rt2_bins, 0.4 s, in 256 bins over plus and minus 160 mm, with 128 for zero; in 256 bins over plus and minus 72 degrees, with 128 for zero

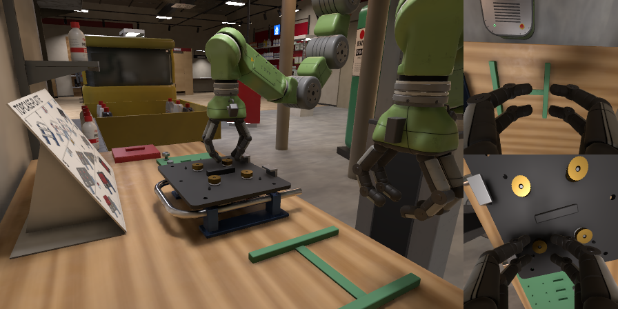R 505 -99 98, 0 0 -100, 97 -23 0, 32, tips 18 -24 147, 18 24 146, -18 24 146, -18 -24 147. L 432 311 113, 0 0 -100, -1 100 0, 24, tips 18 20 131, 18 -20 131, -18 -20 131, -18 20 130. Base. Camera 818 536 302, -44 -85 -28, -89 46 0

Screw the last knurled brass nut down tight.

0 134 128 128 129 128 208 191 128 128 128 128 128 128 128 128 128 128 128 128 128 128 128 128 128 128 206 128 128 128 128 128 128 128 128 128 128 128 128 128 128 128
